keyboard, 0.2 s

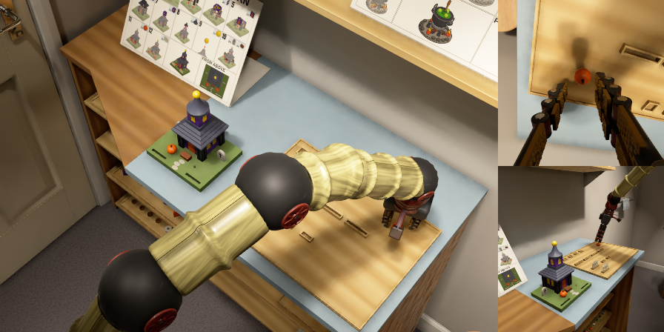R 341 1240 788, 12 95 28, -93 0 38, 39. Base. Camera 1305, 0 80 61, 100 0 0

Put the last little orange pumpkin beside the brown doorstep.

> a2 f9 w1
